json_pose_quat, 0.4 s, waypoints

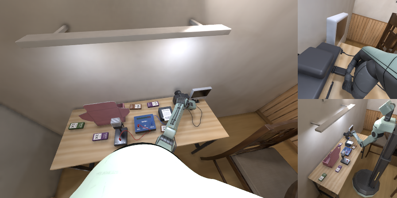R 593 -484 56, 36 -5 -93, -14 -99 0, 0, tips 22 47 127, 25 66 129, 8 53 79, -13 50 71. Base. Camera 106 -17 852, 63 -12 -77, -19 -98 0
{"arm": {"position": [0.593, -0.484, 0.056], "rotation": [0.012, 0.981, -0.067, 0.184], "gripper": 0.000, "thumb": [0.022, 0.047, 0.127], "index": [0.025, 0.066, 0.129], "middle": [0.008, 0.053, 0.079], "ring": [-0.013, 0.050, 0.071]}, "base": [0.000, 0.000, 0.000]}

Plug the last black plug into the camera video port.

{"arm": {"position": [0.591, -0.483, 0.056], "rotation": [0.013, 0.981, -0.065, 0.181], "gripper": 0.031, "thumb": [0.022, 0.022, 0.129], "index": [0.022, 0.091, 0.130], "middle": [0.008, 0.052, 0.089], "ring": [-0.013, 0.049, 0.079]}}
